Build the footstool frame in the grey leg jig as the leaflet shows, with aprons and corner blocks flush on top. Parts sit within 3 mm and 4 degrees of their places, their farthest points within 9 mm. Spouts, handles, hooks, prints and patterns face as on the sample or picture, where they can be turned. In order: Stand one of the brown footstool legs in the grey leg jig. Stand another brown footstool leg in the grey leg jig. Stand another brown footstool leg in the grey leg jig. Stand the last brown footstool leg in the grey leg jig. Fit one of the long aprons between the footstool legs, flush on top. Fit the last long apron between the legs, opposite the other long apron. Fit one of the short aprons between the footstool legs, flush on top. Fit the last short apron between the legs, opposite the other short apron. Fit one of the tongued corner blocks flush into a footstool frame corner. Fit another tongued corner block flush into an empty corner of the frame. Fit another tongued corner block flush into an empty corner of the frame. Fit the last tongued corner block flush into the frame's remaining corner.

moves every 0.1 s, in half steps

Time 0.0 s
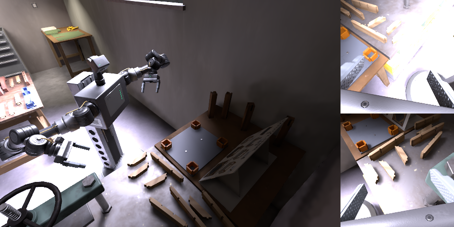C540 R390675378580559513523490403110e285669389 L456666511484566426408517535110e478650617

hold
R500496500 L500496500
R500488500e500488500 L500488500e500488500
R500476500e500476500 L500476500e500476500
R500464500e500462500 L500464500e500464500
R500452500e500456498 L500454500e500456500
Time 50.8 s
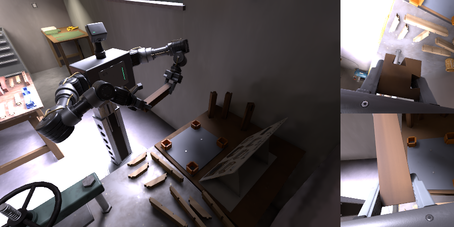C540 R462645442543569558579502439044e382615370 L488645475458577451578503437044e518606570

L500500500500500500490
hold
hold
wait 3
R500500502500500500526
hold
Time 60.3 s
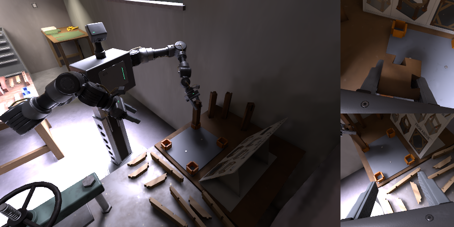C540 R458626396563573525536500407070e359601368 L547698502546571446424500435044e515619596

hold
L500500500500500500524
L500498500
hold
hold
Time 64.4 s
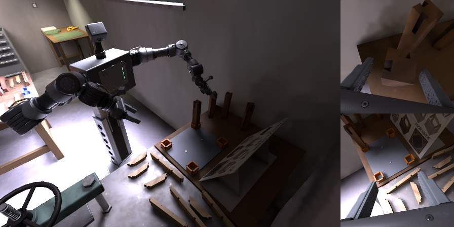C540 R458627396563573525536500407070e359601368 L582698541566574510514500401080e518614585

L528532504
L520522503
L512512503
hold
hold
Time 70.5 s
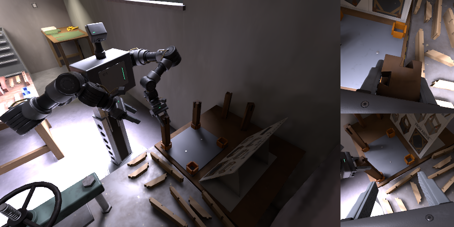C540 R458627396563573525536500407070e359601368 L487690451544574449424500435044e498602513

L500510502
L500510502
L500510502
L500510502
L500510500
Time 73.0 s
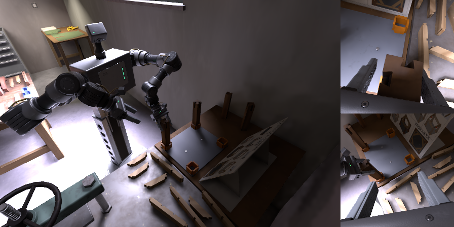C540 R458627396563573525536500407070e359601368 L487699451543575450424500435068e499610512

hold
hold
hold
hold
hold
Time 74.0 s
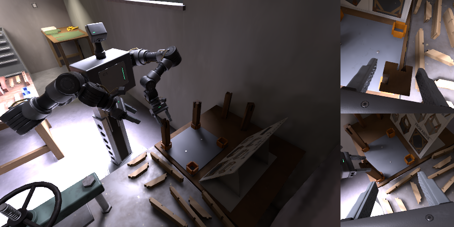C540 R458627396563573525536500407070e359601368 L487687452543574449424500435068e499600514

L538408536496498496500e515424563
L563432552
L583462563498496498500
L596486569498494500500
L600502572498494500500
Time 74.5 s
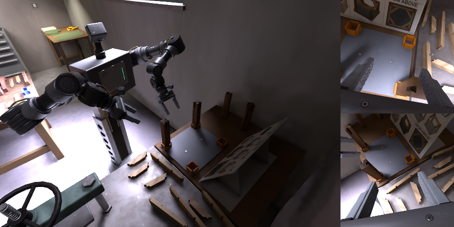C540 R458627396563573525536500407070e359601368 L502673464546572449426500433080e508590536

L598508572500494500500e547530627
L596510569500494500500e535532624
L594508569500494500500e525532620
L596510571500492500500
L598508572500492498500
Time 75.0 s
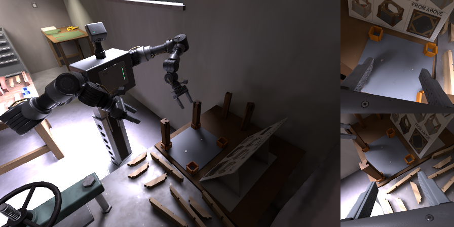C540 R458626396563573525536500407070e359601368 L525675481549572451429500429080e516598566

L598510572498492498500
L596510571498492498500
L594510571498492498500e491528592
L594512573498492498500e487526583
L592516573498492498500e486528575
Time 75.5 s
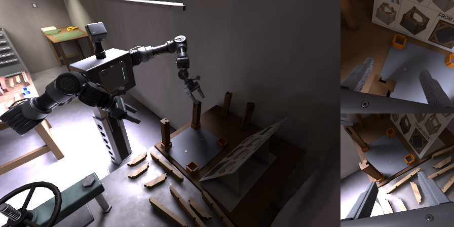C540 R458627396563573525536500407070e359601368 L549677498553571454434500425080e516607590

L592518573498492498500e486530565
L592520571498492496500e487528553
L594520573498490496500e487526545
L592520573498490496500e490524535
L592518573496492498500e490522532
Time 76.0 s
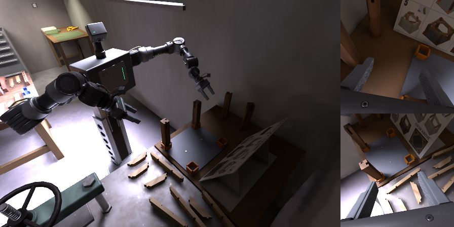C540 R458627396563573525536500407070e359601368 L572682516558569457440500420080e513613602

L590520575498492498500e493516522
L590518577498492498500
L588516575500492498500
L580514569500494500500
L571510558500494500500
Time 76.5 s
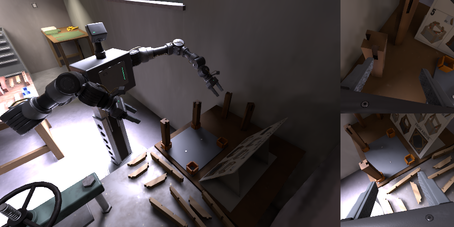C540 R458626396563573525536500407070e359601368 L594687534561568460445500417080e512617605

L556510545
L538506530
L519504515
L508500506
hold
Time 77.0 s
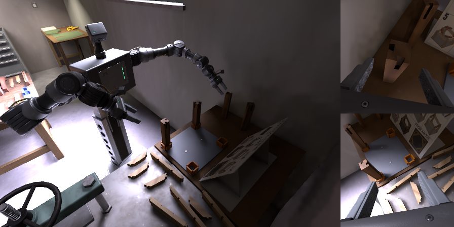C540 R458627396563573525536500407070e359601368 L602688541561568461446500416080e512619604

hold
hold
L510514493
L523528485
L535540476
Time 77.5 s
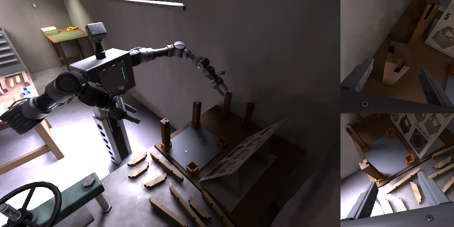C540 R458626396563573525536500407070e359601368 L605691539561568460446500416080e514621601

L539546474
L539544474
L533540478
L527530481
L521522487
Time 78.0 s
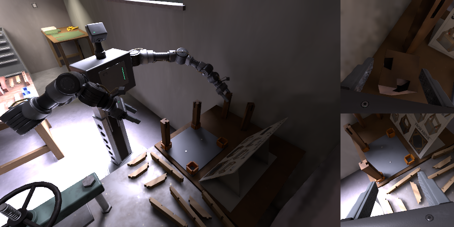C540 R458627396563573525536500407070e359601368 L614701533561568460446500416080e517629586

L512510493
hold
hold
L500498502500500500460
L500500502500500500460
L500500500500500500460
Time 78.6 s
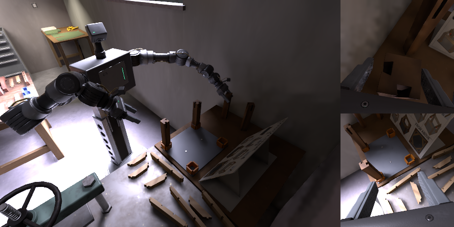C540 R458626396563573525536500407070e359601368 L615702533561568460446500416076e518631583

L500500500500500500460
L500498500500500500460
L500498500500500500460
L500500500500500500490
L498500500500500500490
L498500500500500500490
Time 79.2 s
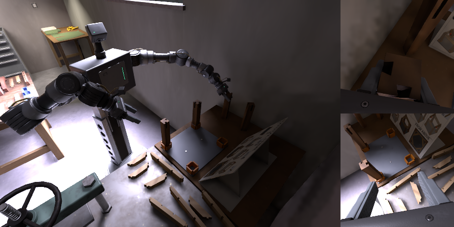C540 R458627396563573525536500407070e359601368 L615702533561568460446500416044e518631583

hold
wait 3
L498480498
L494460492
L480448467500502500500
L461452442
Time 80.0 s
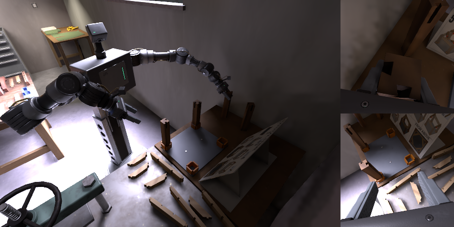C540 R458627396563573525536500407070e359601368 L613697531561569460446500416044e518627585

L447462417500504500500e502462496
L439474406500506500500e503472486
L435486400500508500500e505482476
L436490398500508500500e502486472
L437488400500508500500e506486460
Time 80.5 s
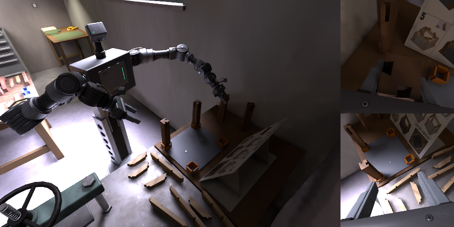C540 R458627396563573525536500407070e359601368 L599691509559569458442500419044e518620581

L435488400500508500500e507488454
L436486398498506500500e505488450
L434488398500506500500
L435488400500506500500
L435488402500508500500
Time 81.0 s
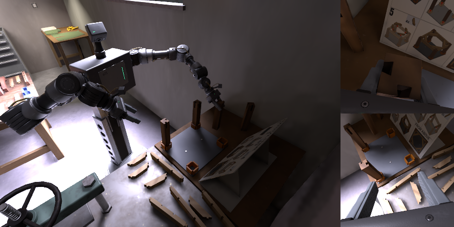C540 R458627396563573525536500407070e359600368 L583688484557569455437500422044e519618569

L435488402498508500500
L435488402500508500500
L437490402500506500500
L437488400500506500500e489492417
L435488400500506500500e482490419
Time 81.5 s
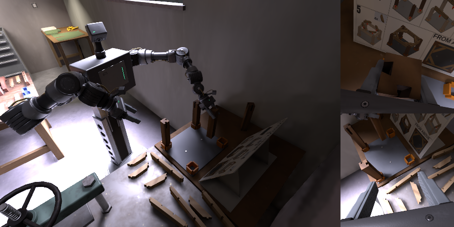C540 R458627396563573525536500407070e359601368 L568686460554568451433500426044e518617552

L435486400500506500500e479490417
L433488400500508500500e477496415
L435488402500508500500e473498414
L435488400500508500500e467500414
L435488402500506500500e461498414
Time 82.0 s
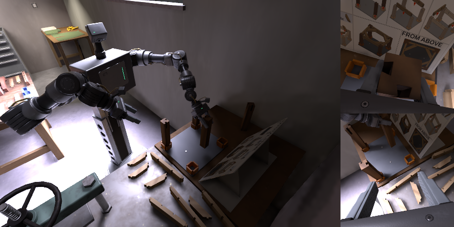C540 R458627396563573525536500407070e359601368 L552683436551569448429500430044e511616531

L435490402500506500500
L433488400500506500500
L435490400500506500500
L437490404498506500500
L443502413498506500500
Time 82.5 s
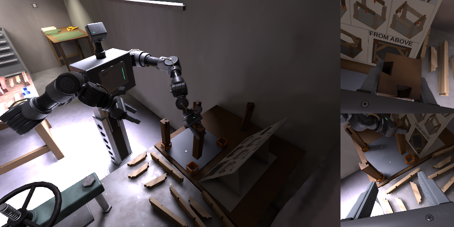C540 R458627396563573525536500407070e359601368 L537681411548569446425500434044e498617509

L452512427
L468526454500502500500
L483528477
L494522494
hold
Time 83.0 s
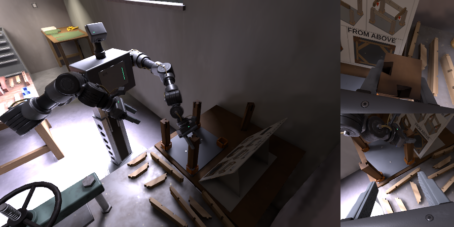C540 R458627396563573525536500407070e359601368 L529687400547569445424500435044e489623499

hold
hold
hold
hold
hold
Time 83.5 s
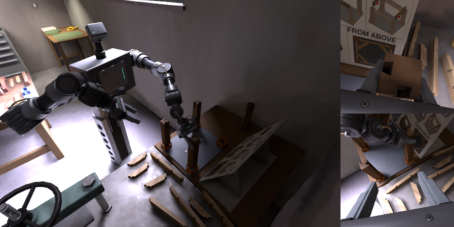C540 R458627396563573525536500407070e359601368 L529687400547569445424500435044e489623499

L502502502
L504506502
L502510502
L500512500
L498512500
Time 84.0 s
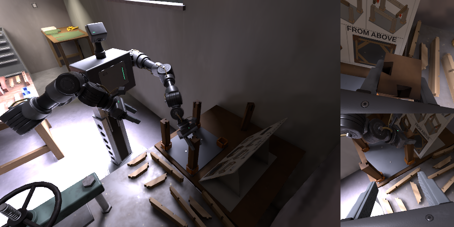C540 R458627396563573525536500407070e359601368 L530689400547569444424500435044e488624499

L500512502
L500510502
L500510502
L500510502500500498500
L500512502
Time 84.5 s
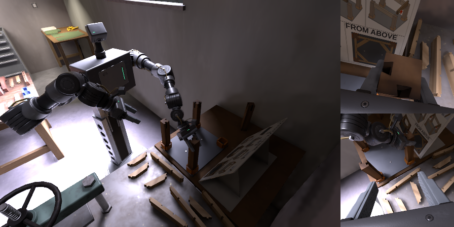C540 R458627396563573525536500407070e359601368 L530692400547568444424500435044e488626499

L500512502
L500512502
L500510502
L500510500
L500510500
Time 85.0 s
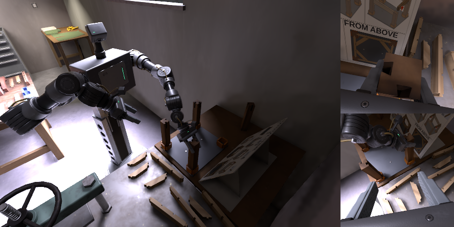C540 R458627396563573525536500407070e359601368 L530695400547568444424500435044e488629498

L500510502
L500510502
L500512502
L500512502
L500510502
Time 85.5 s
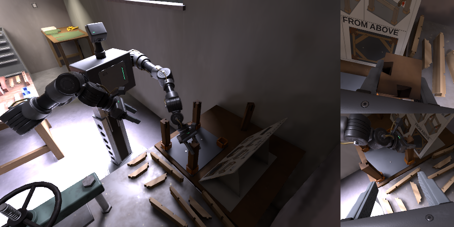C540 R458627396563573525536500407070e359601368 L530698401547568444424500435044e487631498

L500506500
hold
hold
hold
hold
L502500500500500500524
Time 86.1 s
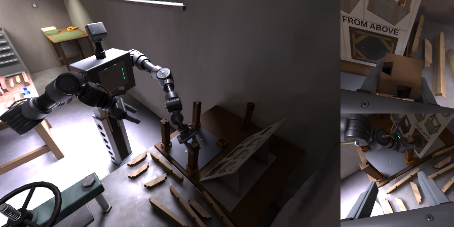C540 R458627396563573525536500407070e359601368 L530699401547568444424500435044e487631498

L500498500
hold
L500496500
hold
hold
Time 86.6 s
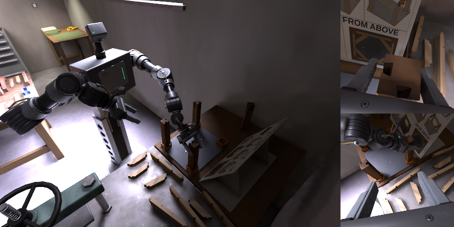C540 R458627396563573525536500407070e359601368 L530698400547568444424500435068e487631498

hold
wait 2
L498480504
L496458506
L495428510
L497414518500498500512
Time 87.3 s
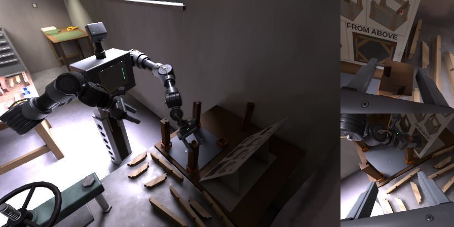C540 R458627396563573525536500407070e359601368 L529689402547568444424500435068e489626500

L504414542500492500500
L512432571502486500500e543436552
L525460596502482502500
L536484610502480502500
L541502618502478502500
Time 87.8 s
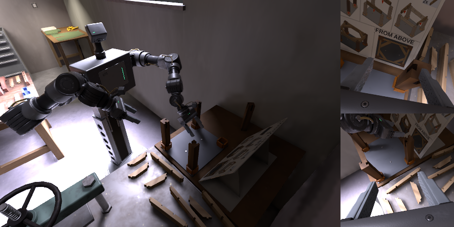C540 R458627396563573525537500407070e359601368 L534677421554569451433500426080e501613513

L543504619502478502500
L541506618502478502500
L542504616502478502500
L539504618502478504500e534488576
L541504618502478504500
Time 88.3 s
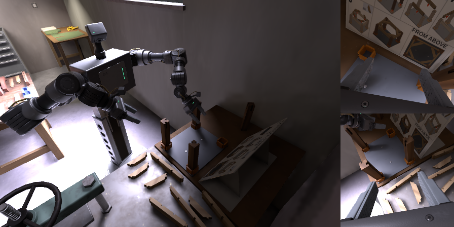C540 R458626396563573525536500407070e359601368 L544677449560570462447499415080e511611532

L539506618504480504500
L539506618504480502500
L540506616502480502500
L542506616502480502500
L544506617502480504500
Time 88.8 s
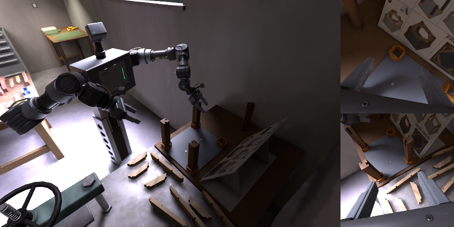C540 R458627396563573525536500407070e359601368 L554679478564572474462500408080e517610552

L544506617502480504500e509496583
L544508613502482502500e506498580
L544508613502482502500e501498584
L544508613500482502500
L544506613500482502500
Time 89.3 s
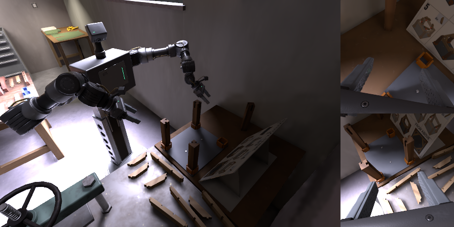C540 R458627396563573525536500407070e359601368 L565680505566574484477500403080e518610573

L544508613500484500500
L542506612502484500500
L542506614502484500500
L542504612500484502500
L542506614500484502500e478502577
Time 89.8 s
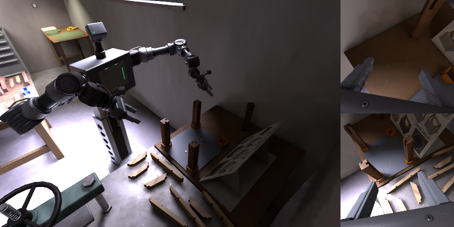C540 R458627396563573525536500407070e359601368 L575682533567574493490500401080e516613593

L542506612500486502500
L538504602500488500500
L535504590500490500500
L528504568
L519504547
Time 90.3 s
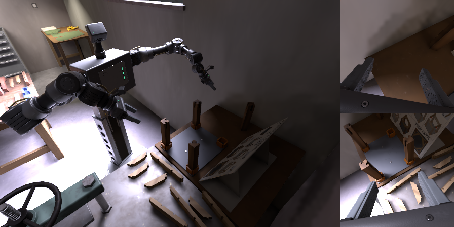C540 R458626396563573525536500407070e359601368 L584683554566575498498500400080e510615608

L511502523
L504500508
hold
hold
hold
B500500499
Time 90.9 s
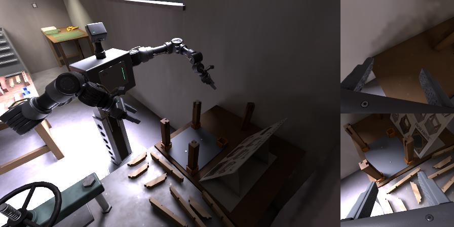C540 R458627396563573525536500407070e359601368 L585684556567575498498500400080e510615610

B504500491
B510500476
R500502496 L502500494 B517499459
R501504490 B523499445
R499504488 L503500488 B528498436
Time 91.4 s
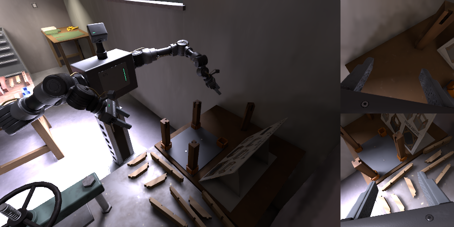C540 R448626385566573517526499403070e347601367 L592684530566575491487499401080e523615591

L500500492 B529498432
B528498434
B526499440
B521499450
B515499462
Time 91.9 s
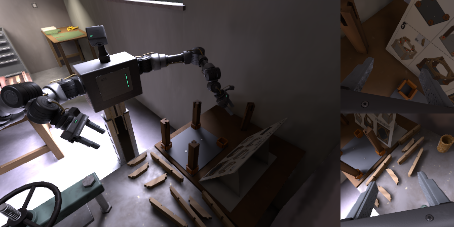C540 R425627361568573502503500400070e322601368 L599684469562575477465500406080e546615545

L500498506 B509500478
R502498506 L500498508500500500500
L499498510
hold
hold
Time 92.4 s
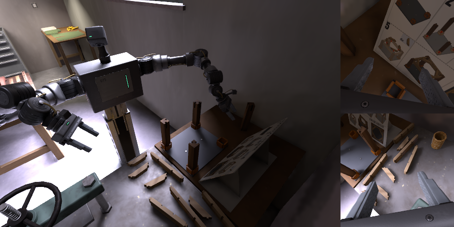C540 R421626359568573499500500400070e319601369 L598684461561575474461500408080e548615538

L500500498
hold
hold
hold
hold
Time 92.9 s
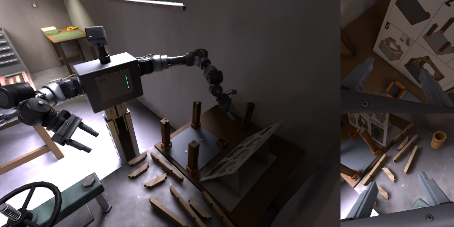C540 R421627358568573500500500400070e319601369 L598684460561575474461500408080e548615538

L513502517500498500500
L528502532500496500500
L547504555500492500500
L560506569500488500500
L571508584500484500500
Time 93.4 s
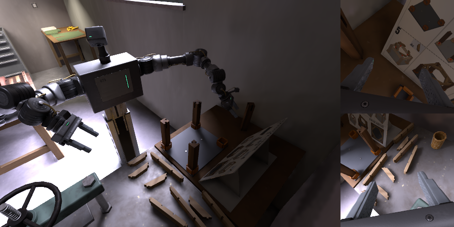C540 R421627358568573500500500400070e319601369 L606684470562575477466500406080e548617544

L577508590500482498500
L579508593500482498500
L575508588500484500500
L571508584500484500500e495502518
L562506574498486498500
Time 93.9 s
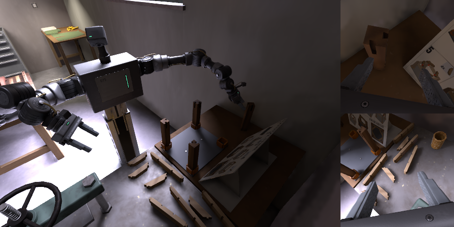C540 R421626358568573500500500400070e319600369 L625686491565575486479500402080e547619551

L547506557
L532504540500494500500
L517500519
hold
hold
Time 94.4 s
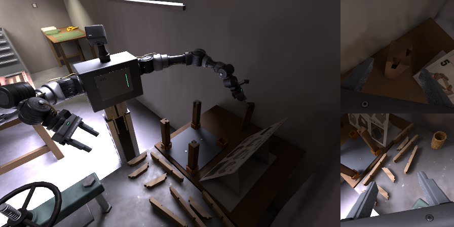C540 R421627359568573500500500400070e318600368 L633687500566575489484500401080e546620552

hold
hold
L512514499
L524530495
L536544494
